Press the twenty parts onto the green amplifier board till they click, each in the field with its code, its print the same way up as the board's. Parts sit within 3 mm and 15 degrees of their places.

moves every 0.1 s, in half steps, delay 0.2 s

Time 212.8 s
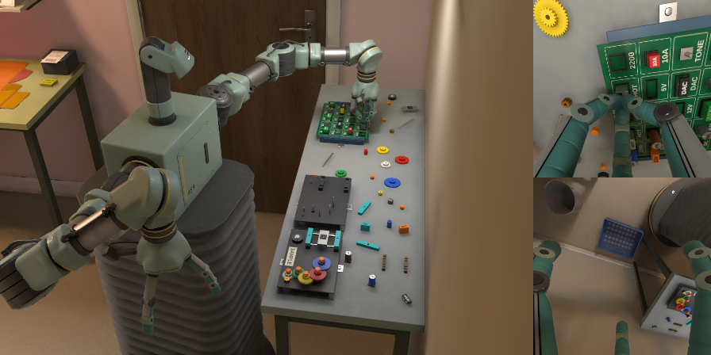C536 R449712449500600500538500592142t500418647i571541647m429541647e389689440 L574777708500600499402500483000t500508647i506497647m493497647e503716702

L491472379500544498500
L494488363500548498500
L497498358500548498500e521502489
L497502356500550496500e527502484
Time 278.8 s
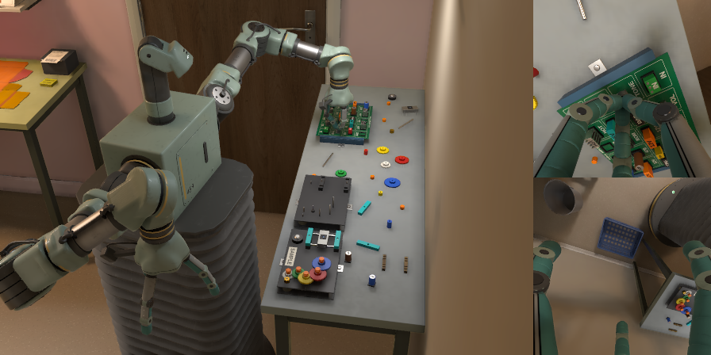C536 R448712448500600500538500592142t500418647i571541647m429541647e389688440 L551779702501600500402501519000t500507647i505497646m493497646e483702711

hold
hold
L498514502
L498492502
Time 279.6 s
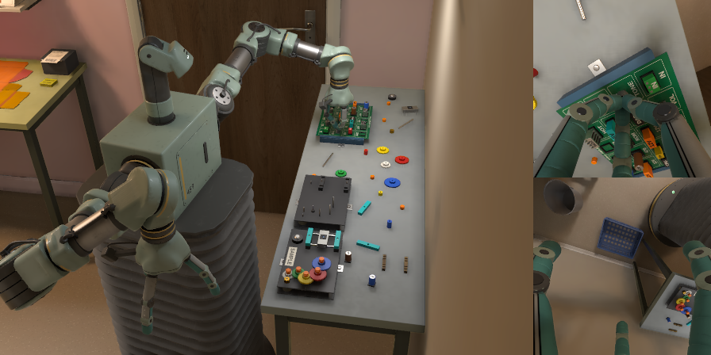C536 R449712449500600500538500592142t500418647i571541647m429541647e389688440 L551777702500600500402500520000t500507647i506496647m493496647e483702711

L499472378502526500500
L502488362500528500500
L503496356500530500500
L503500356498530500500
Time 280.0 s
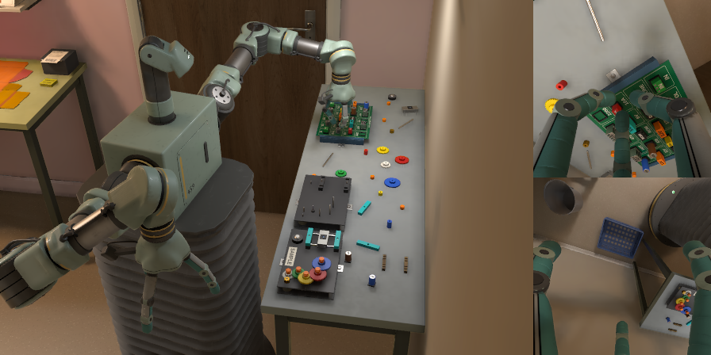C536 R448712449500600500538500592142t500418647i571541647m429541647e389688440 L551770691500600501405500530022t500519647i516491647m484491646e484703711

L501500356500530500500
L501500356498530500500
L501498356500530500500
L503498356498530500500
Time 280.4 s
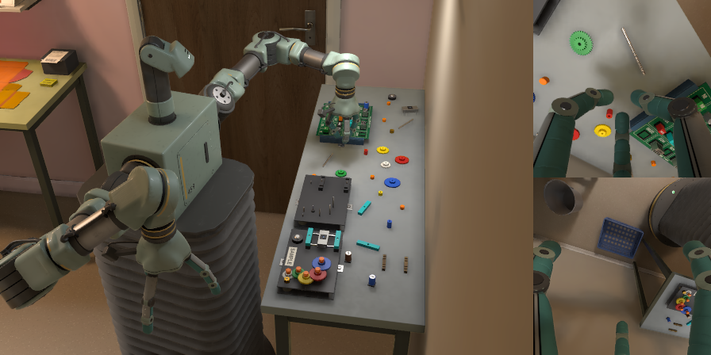C536 R449712449500600500538500592142t500418647i571541647m429541647e389688440 L552770667500600501411500546025t500520647i518490647m483490646e494711707

L503498354500530500500
L503498354500530500500
L503498354500530500500e598540406
L501498356500530500500
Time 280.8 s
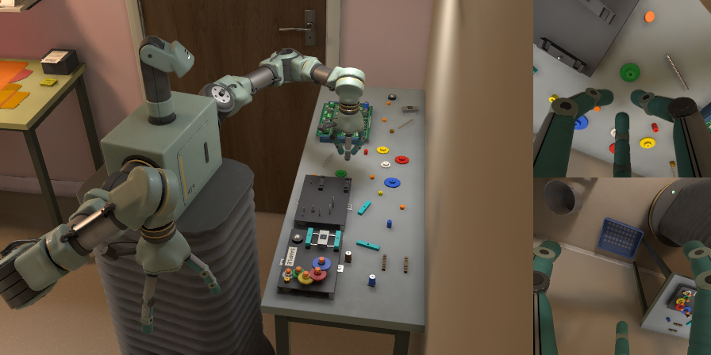C536 R449712449500600500538500592142t500418647i571541647m429541647e389688440 L553770644500600500420500560025t500520647i518490647m483490646e509722698

L501498356500530500500
L501500356500530500500
L503500356498530500500
L503500358498530500500
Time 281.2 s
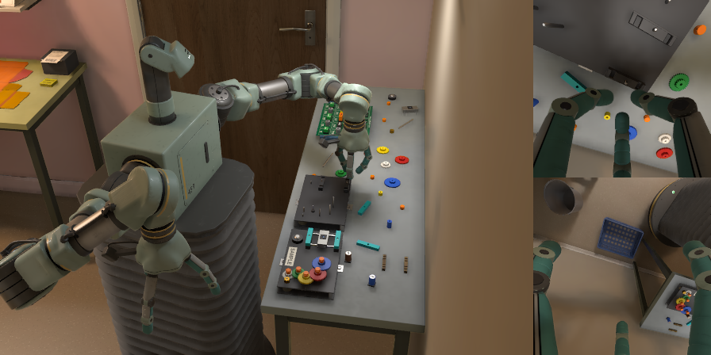C536 R449712449500600500538500592142t500418647i571541647m429541647e389688440 L553771620500600501432499573025t500520647i518490647m483490646e525728681

L503498358498530500500
L503498358500530500500
L503498356500530498500
L501498356500530498500
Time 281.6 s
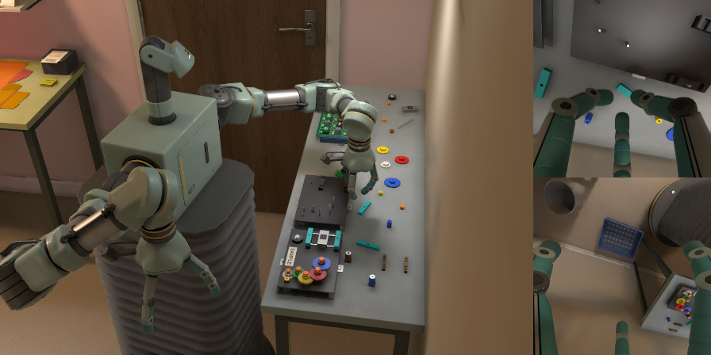C536 R449712448500600500538500592142t500418647i571541647m429541647e389689440 L554771596500600501445499584025t500520647i518490647m483490646e537730661

L503498358498530498500
L501500358498532500500
L503500358498530500500e512478364
L503500358498530500500
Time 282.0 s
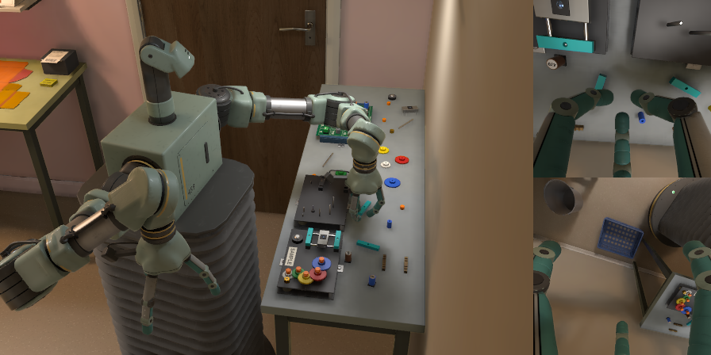C536 R449712448500600500538500592142t500418647i571541647m429541647e389689440 L555771572500600501460499592025t500520647i518490647m483490646e544729639

L502498362498530500500
L502500366498528500500
L501504380498526500500
L500512400500522498500
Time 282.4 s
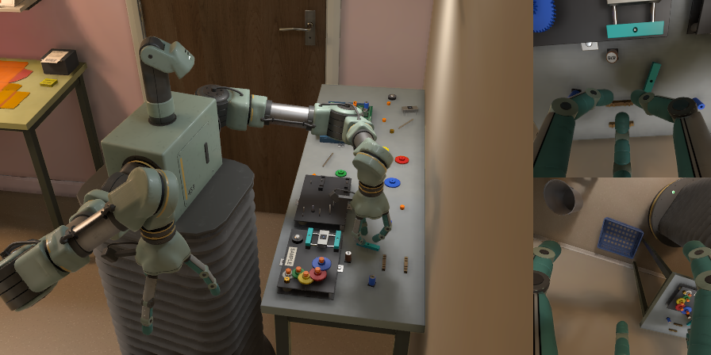C536 R449712448500600500538500592142t500418647i571541647m429541647e389689440 L555771548500600501477499597025t500520647i518490647m483490646e545725616

L500524434498518498500
L500534464498514498500e488504459
L501528488
hold
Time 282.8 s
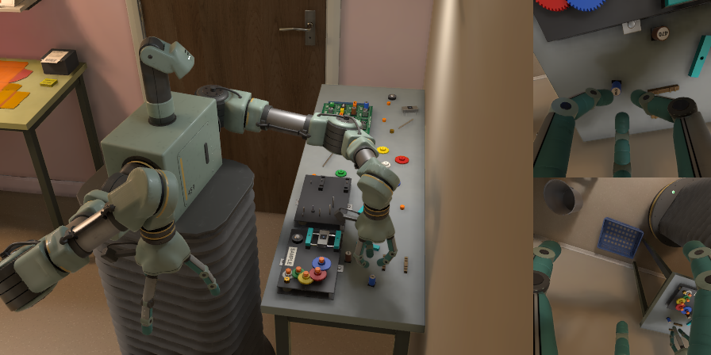C536 R449712448500600500538500592142t500418647i571541647m429541647e389688440 L556773530500600501490499600025t500520647i518490647m483490646e542724598

hold
L498498504500500500500
hold
hold
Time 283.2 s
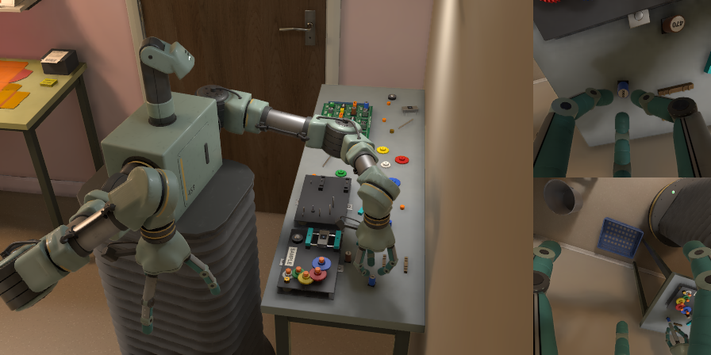C536 R449712449500600500538500592142t500418647i571541647m429541647e389688440 L556777528500600500494500600025t500520647i518490647m483490646e541724597

L500510504
L500524506
L500536506
L498538504
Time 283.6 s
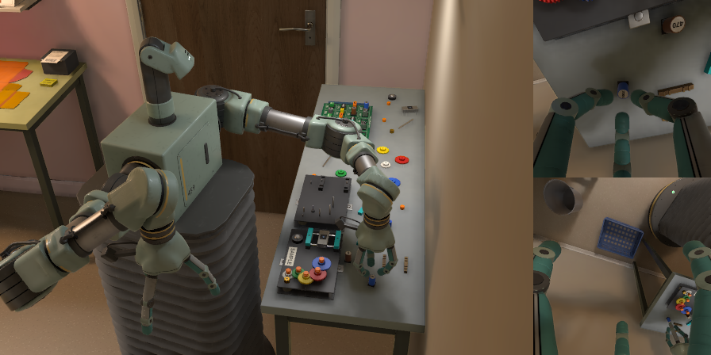C536 R449712448500600500538500592142t500418647i571541647m429541647e389689440 L556778528500600500494500600025t500520647i518490647m483490646e541724597

L498530504
L498522502
hold
hold
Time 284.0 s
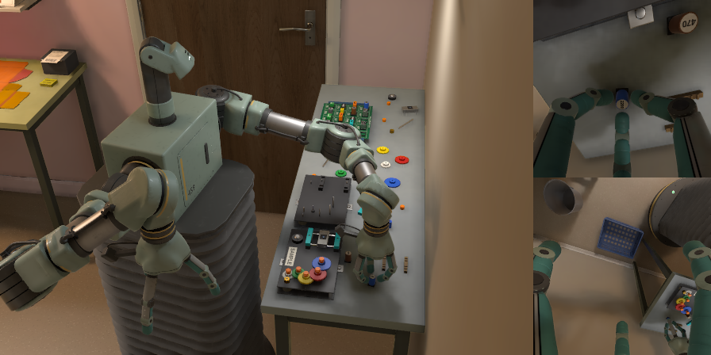C536 R449712448500600500538500592142t500418647i571541647m429541647e389689440 L556784528500600500494500600025t500520647i518490647m483490646e541728597

hold
Lt500495500i496502500m503502500
Li495503500m504502500
Lt500494500m504502500
Lt500494500i495503500m504502500
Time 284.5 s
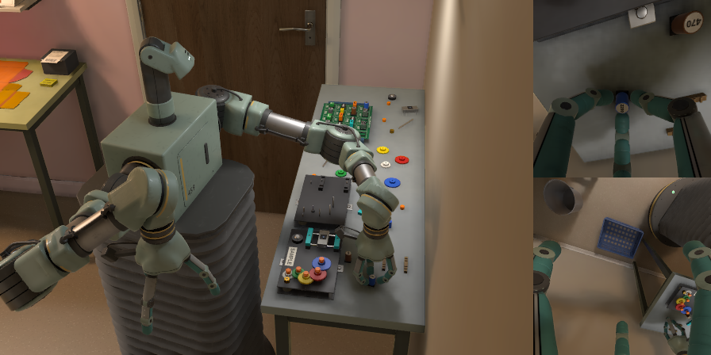C536 R449712448500600500538500592142t500418647i571541647m429541647e389689440 L556785528500600500494500600024t500519647i517490647m483490646e541730597

Lt500494500i495503500m504502500
Lt500498499i498501499m501501499
Lt500496497i494504496m506504497
Lt500495496i492505494m508505495
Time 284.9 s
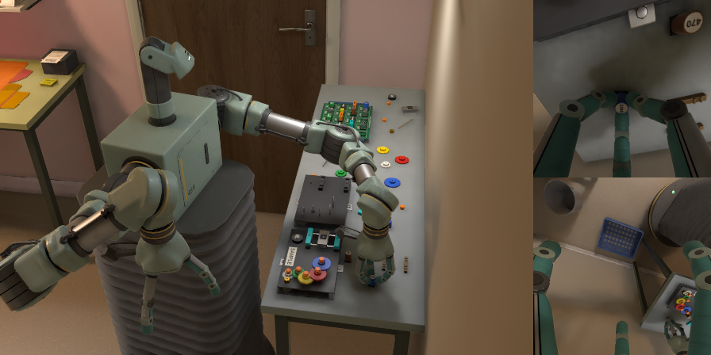C536 R449712448500600500538500592142t500418647i571541647m429541647e389689440 L556785528500600500494500600014t500513648i513493648m486492647e541730597

Li493504496
L498490504m507504496
L498480504
L500466502
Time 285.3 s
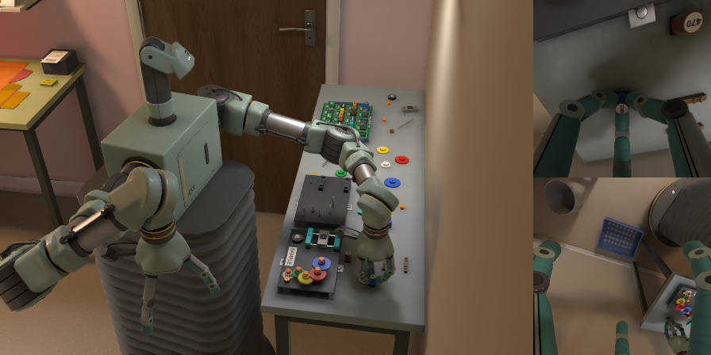C536 R449712448500600500538500592142t500418647i571541647m429541647e389689440 L556785528500600500494500600012t500513646i512493646m487493646e541729597

L500460502
L498468502
hold
hold
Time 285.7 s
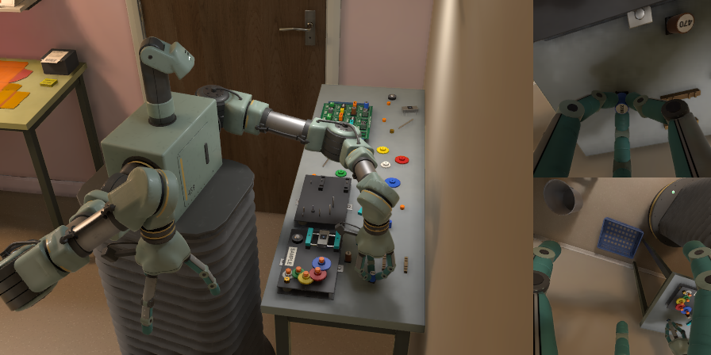C536 R449712448500600500538500592142t500418647i571541647m429541647e389689440 L556781528500600500494500600012t500513646i512493646m487492646e541727597

hold
L500498504
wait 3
L500498506
hold
hold
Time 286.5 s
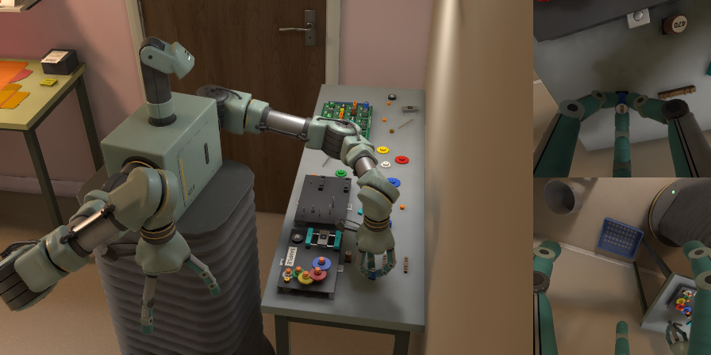C536 R449712448500600500538500592142t500418647i571541647m429541647e389689440 L556779528500600500494500600012t500513646i512493646m487492646e541726597

hold
hold
L499484520500506500500
L502472540500512500500
L505468576500518500500
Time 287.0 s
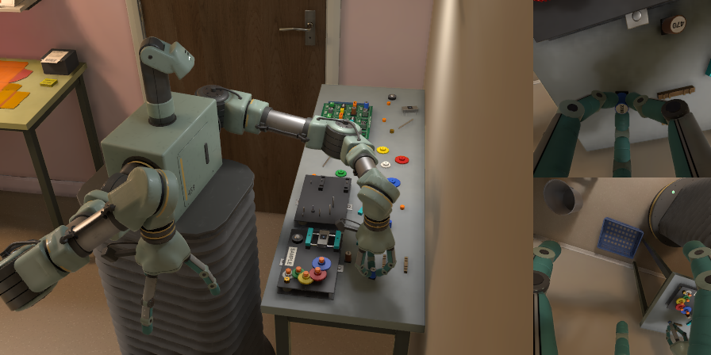C536 R449712448500600500538500592142t500418647i571541647m429541647e389689440 L556780529500600500494500600012t500513646i512493646m487492646e542726598

L508476605500524500500
L510486629500526500500
L512490639498530500500
L511492643500530502500
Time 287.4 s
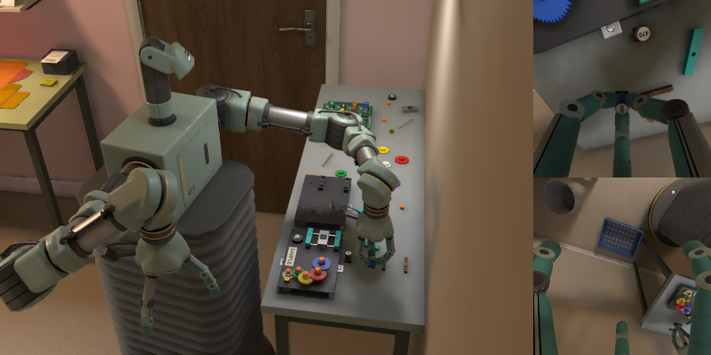C536 R449712448500600500538500592142t500418647i571541647m429541647e389689440 L557776538500600501502499600012t500513646i512493646m487492646e544723607

L509492643500530502500
L509494643500530502500
L509494641500530500500
L511494643500532500500
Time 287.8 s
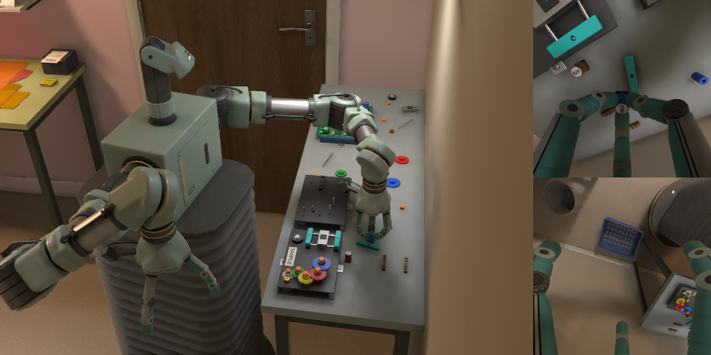C536 R449712449500600500538500592142t500418647i571541647m429541647e389689440 L559775561500600500519500598012t500513646i512493646m487492646e546722630

L511492643500532500500
L511492645500530500500
L511492643500530500500
L511494643502530500500
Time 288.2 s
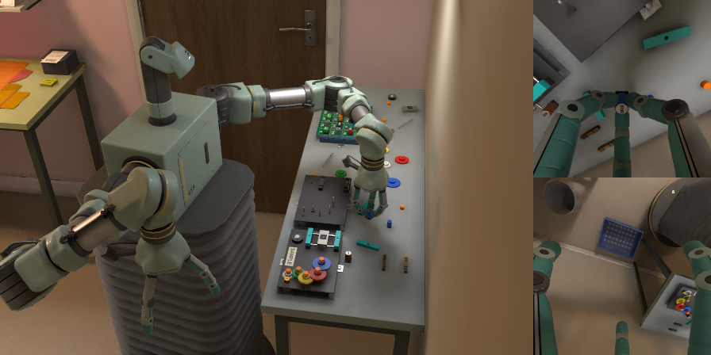C536 R449712448500600500538500592142t500418647i571541647m429541647e389689440 L561774584500600499536500593012t500513646i512493646m487492646e542720652

L511494643502530500500
L511494643502530500500
L509494643500530500500
L511492641500530500500
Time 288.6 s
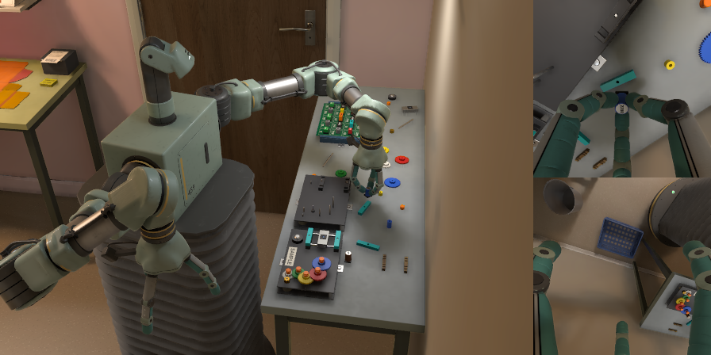C536 R449712449500600500538500592142t500418647i571541647m429541647e389689440 L563773607500600500552500586012t500513646i512493646m487492646e533717671

L511492641500532500500
L511492641500532500500
L511494643500532500500
L509494643500530500500
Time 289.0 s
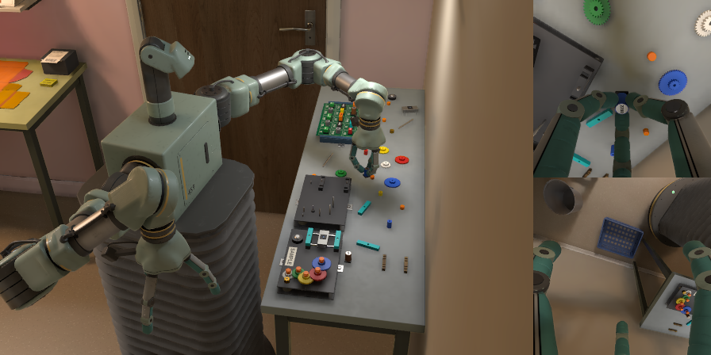C536 R449712449500600500538500592142t500418647i571541647m429541647e389689440 L565772630500600499565501576012t500513646i512493646m487492646e522715687

L509494643502530500500
L509492641502530500500
L511492641502532500500
L511492641500532500500
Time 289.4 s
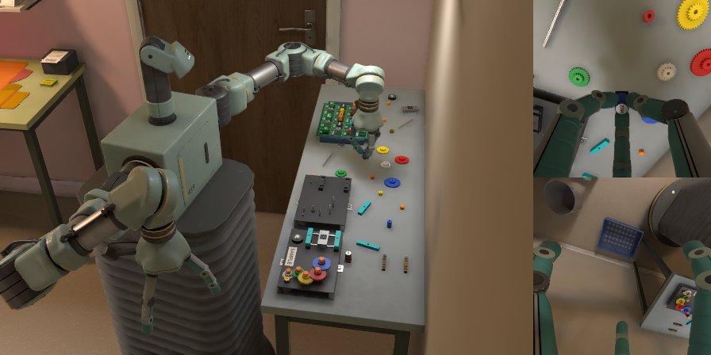C536 R449712449500600500538500592142t500418647i571541647m429541647e389689440 L567772654499600499578501563012t500513646i512493646m487492646e511714697

L509494641500532500500
L510496637500530500500
L508498627500528498500
L506510605500524498500
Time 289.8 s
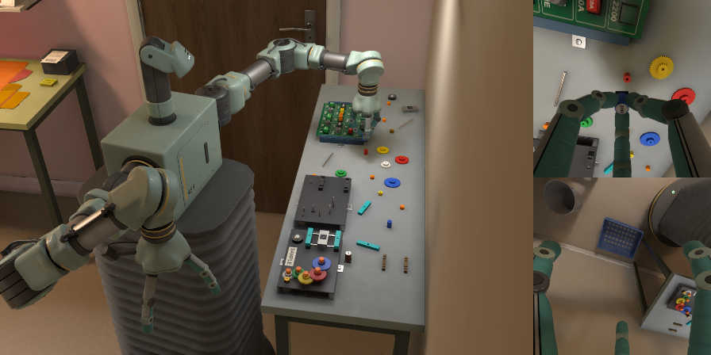C536 R449712449500600500538500592142t500418647i571541647m429541647e389689440 L570771677499600499587501548012t500513646i512493646m487492646e504713702

L503524578502520498500
L501536546502516500500
L501538522
L500526506
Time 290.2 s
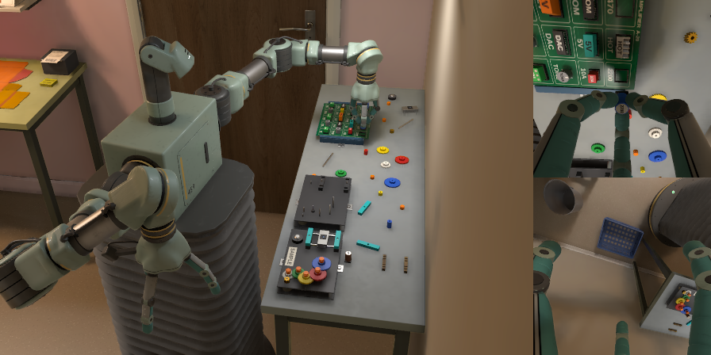C536 R449712449500600500538500592142t500418647i571541647m429541647e389689440 L571773697499600499594501534012t500513646i512493646m487492646e501714703

L498512500500502498500
hold
hold
hold
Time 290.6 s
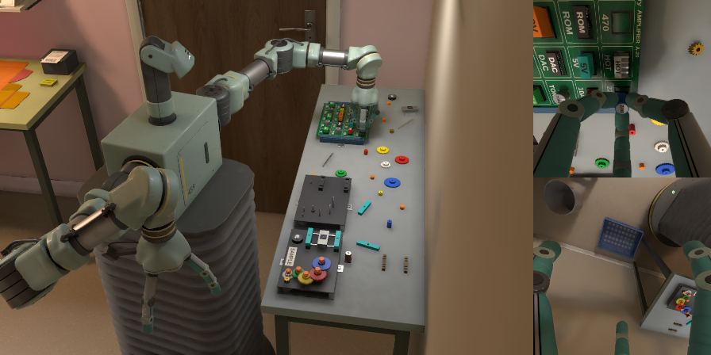C536 R449712449500600500538500592142t500418647i571541647m429541647e389689440 L571778698499600499595501531012t500513646i512493646m487492646e502714703

hold
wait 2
L498496496
hold
hold
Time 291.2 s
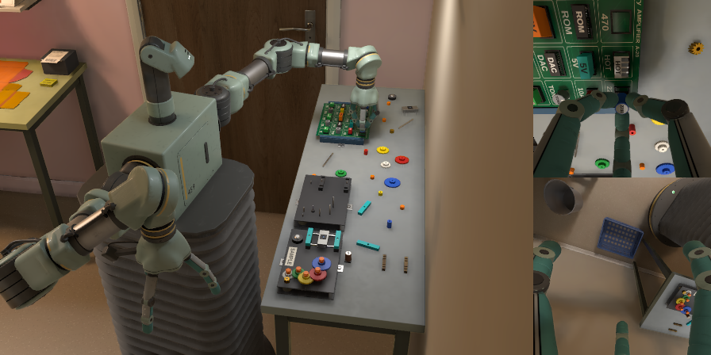C536 R449712449500600500538500592142t500418647i571541647m429541647e389689440 L571778698500600499595501531012t500513646i512493646m487492646e501714703

hold
hold
L496502500
L496506500500500502500
L496508502
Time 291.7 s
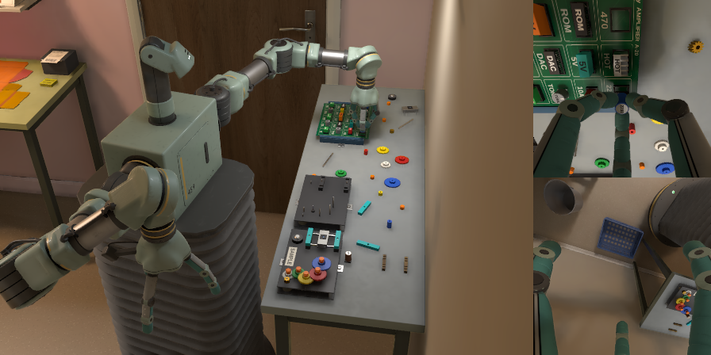C536 R449712449500600500538500592142t500418647i571541647m429541647e389689440 L571778698500600499595501531012t500513646i512493646m487492646e501714703

L498506502
L498504500
L498504500
hold
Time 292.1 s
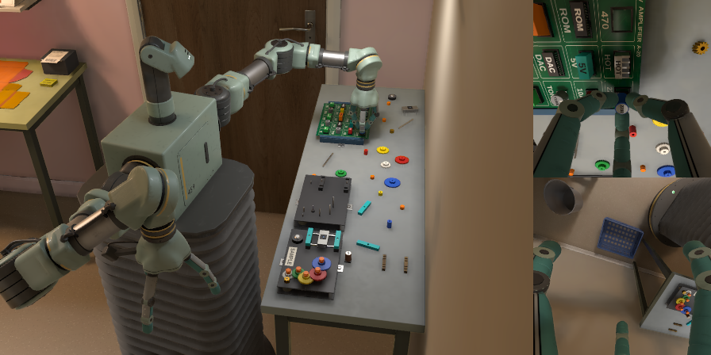C536 R449712449500600500538500592142t500418647i571541647m429541647e389689440 L571779698499600499595502531012t500513646i512493646m487492646e502714703

hold
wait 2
Lt500498499i496502498m503502498
Lt500499500i499500500m501500500
Lt500501500i501499500m499499500
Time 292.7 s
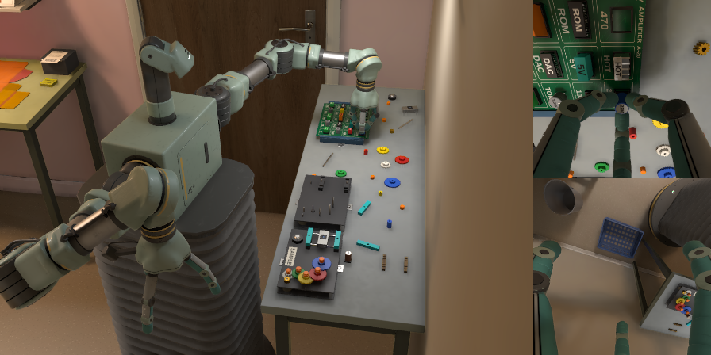C536 R449712449500600500538500592142t500418647i571541647m429541647e389689440 L571780698499600499595501531012t500513646i512493646m487493646e502714703

Lt500503500i503498500m498499500
Lm497499500
Lm498499500
Lt500502500i502499500m500499500
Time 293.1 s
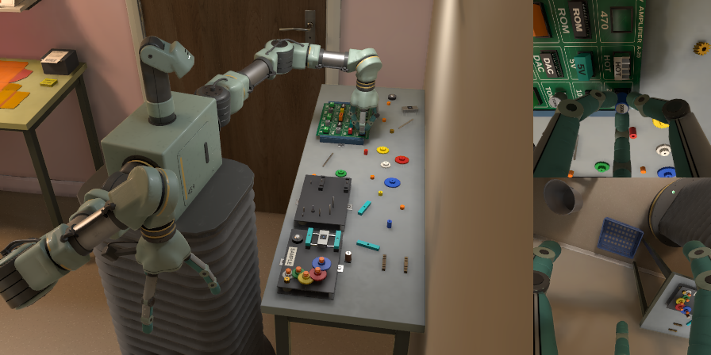C536 R449712449500600500538500592142t500418647i571541647m429541647e389689440 L571780698499600499595502531016t500515647i514492647m486492646e502714703

hold
L498492500m500500501
L498482500t500501500m499500500
L498474500t500498499i498501499m502501499
L498470500t500495498i493504497m506504497
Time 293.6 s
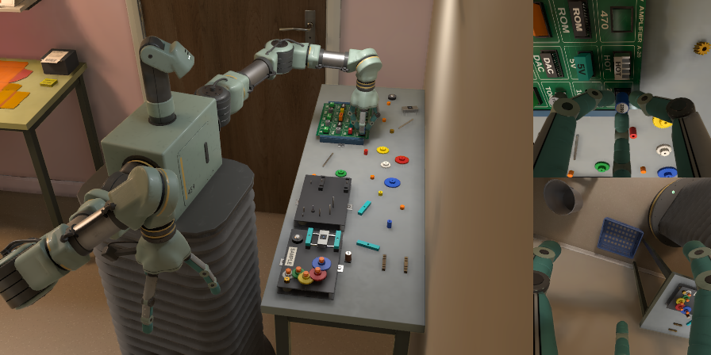C536 R449712449500600500538500592142t500418647i571541647m429541647e389689440 L571780698499600499595502531021t500518646i516491646m484491647e502714703

L498474500t500496500i496502500m504502500
L498480500t500497501
L498486500t500498502i499501502m501501502
L498490500502502498500t500496501i497502501m503502501
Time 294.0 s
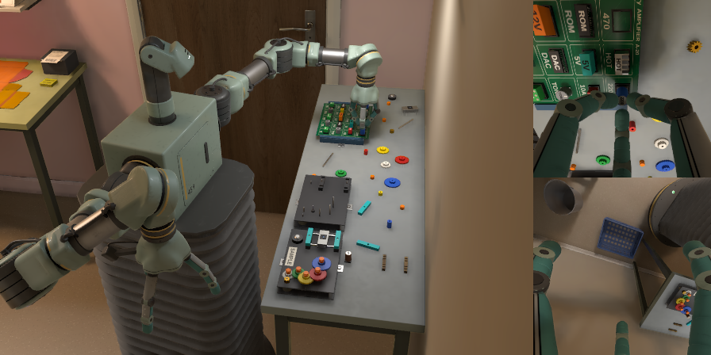C536 R449712449500600500538500592142t500418647i571541647m429541647e389689440 L571776698499600499595502531012t500514646i512493645m488493646e502714703

L498492498t500495500i496502500m504502500
Lt500494500i495503500m505503500
L496498500t500494500i495503500m505503500
L496500500t500495500i495503500m505503500
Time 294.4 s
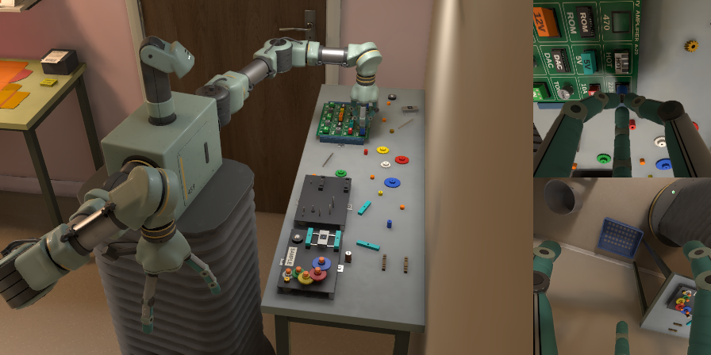C536 R449712449500600500538500592142t500418647i571541647m429541647e389689440 L571775698499600500595501530005t500510647i509495647m491494647e501714703

L496504500t500497498i496502498m504502498
L498506500t500494497i493504496m507504496
L498510500
L498514500t500494498
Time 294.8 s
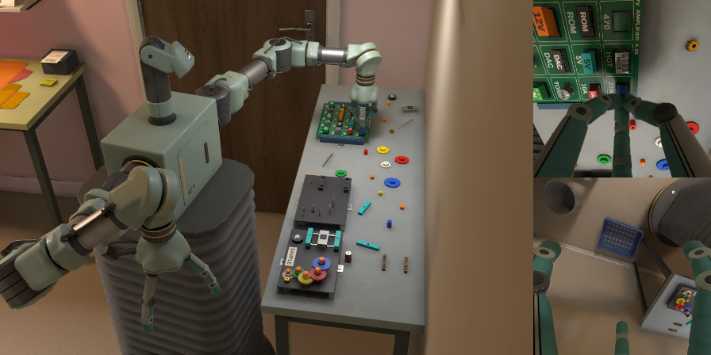C536 R449712449500600500538500592142t500418647i571541647m429541647e389689440 L571775698499600500595501530000t500507647i507496648m493496648e501714704

L498518500
L496524500t500493497i492505496m508505496
L496528500500500500500t500492496i491505495m509506495
L498532500
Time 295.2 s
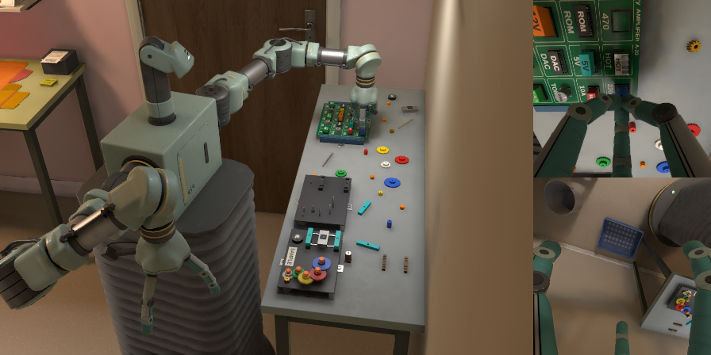C536 R448712449500600500538500592142t500418647i571541647m429541647e389689440 L571777698500600500595500530000t500507648i507496647m494496647e501714704

L498536500i491505495
hold
hold
hold
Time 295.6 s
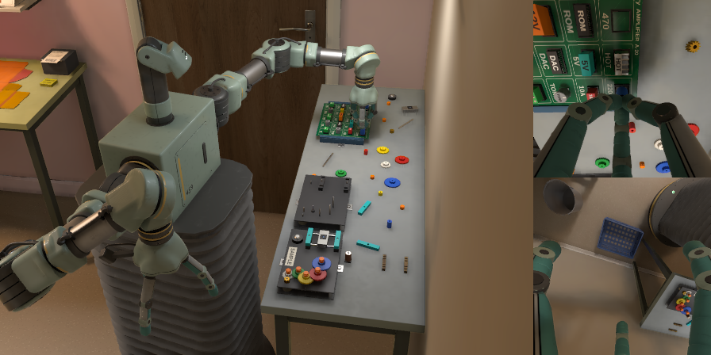C536 R448712448500600500538500592142t500418647i571541647m429541647e389689440 L571777698502600500595498531000t500507647i506496647m494496647e501714704

L498514502
L498492502m508505496
L498468500500502504500t500497497i496502497m504503497
L497446490500504504500t500506499i505497499m495498499
L487438455500508502500t500513500i511494500m489494500
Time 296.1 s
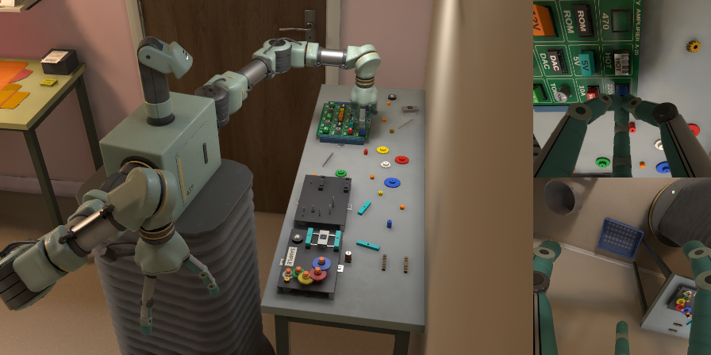C536 R449712448500600500538500592142t500418647i571541647m429541647e389688440 L571777698500600500595500531000t500507647i506496647m494496647e501714703

L479452415500510504500t500513500m489494500
L473472380502512504500
L474490364502512506500e527496484
L475498358502514506500t500501500e533496478
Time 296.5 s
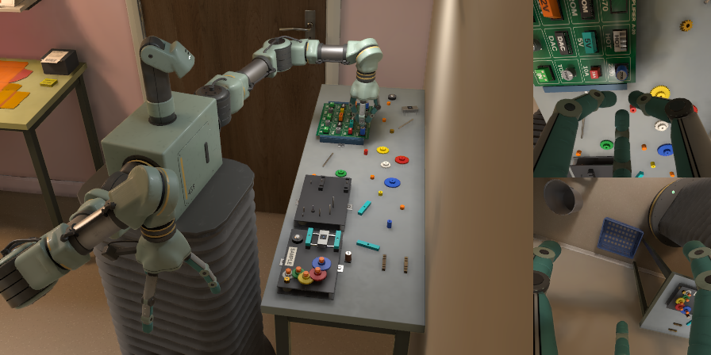C536 R449712449500600500538500592142t500418647i571541647m429541647e389689440 L570769690498600500596502527020t500519647i515491647m485491646e501713704

Re502498500 L475502356500514506500e542494472
L473502356500514506500
L471502358498514506500
L471500358500514506500
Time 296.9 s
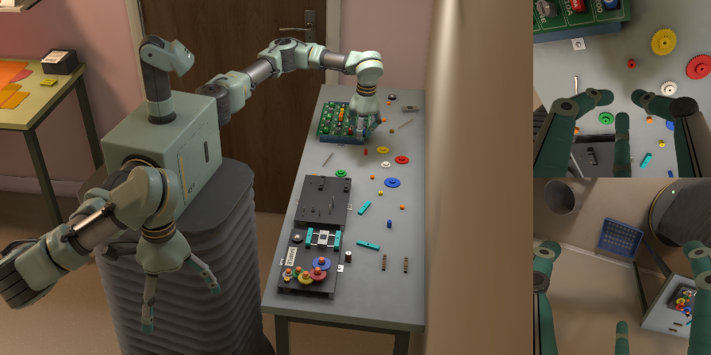C536 R449712449500600500538500592142t500418647i571541647m429541647e389688439 L566769667495600502598504519025t500521647i517490647m482490647e506712701

L473500358498514506500
L473500356500514506500
L473502358498514506500
L473502356500514506500
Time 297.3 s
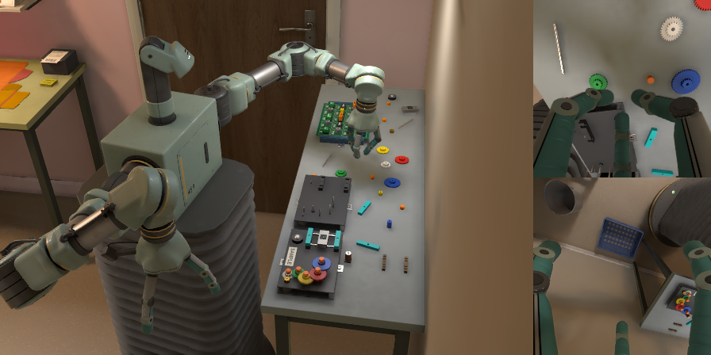C536 R449712449500600500538500592142t500418647i571541647m429541647e389688440 L561769643492600502599507511025t500521647i517490647m482490647e515712694

L473502358498514506500
L473502358500514506500
L473502358498512506500
L473502358498512506500
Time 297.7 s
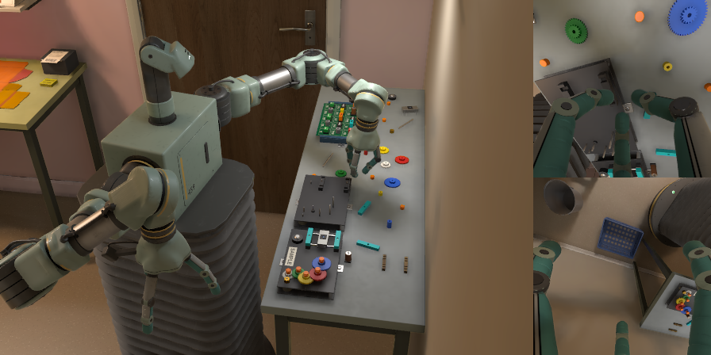C536 R449712449500600500538500592142t500418647i571541647m429541647e389688440 L557770620489599503599511503025t500521647i517490647m482490647e527713681

L473500358498514506500
L473502358498514506500
L473502358498514506500
L472502360498514506500
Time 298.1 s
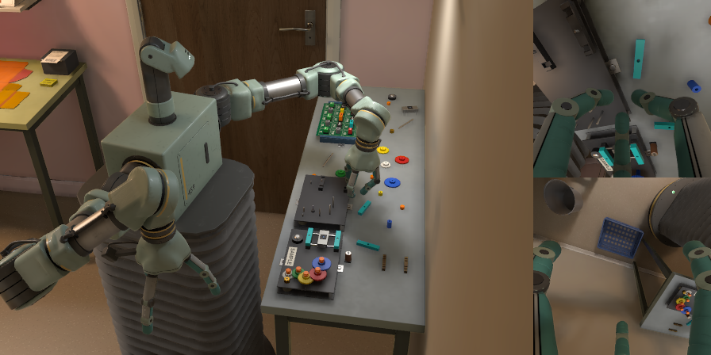C536 R449712449500600500538500592142t500418647i571541647m429541647e389688440 L553770596486599503599514496025t500521647i517490647m482490647e538715664

L472502360498514506500
L472502362498514506500
L474504366498512506500
L477506380498512504500
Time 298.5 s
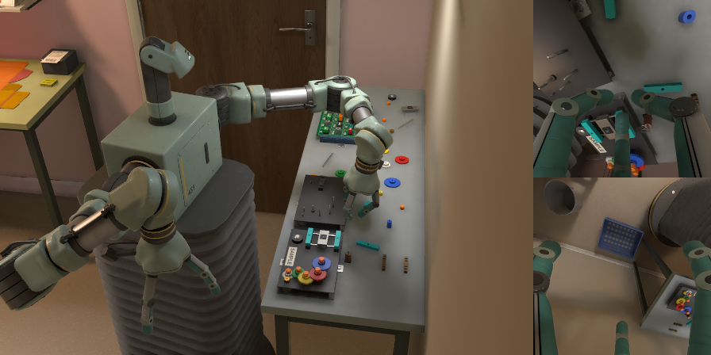C536 R449712448500600500538500592142t500418647i571541647m429541647e389688440 L549771573482598504598518488025t500521647i517490647m482490647e545717642

L480514401498510504500
L486526433498508502500
L492534465
L497528488
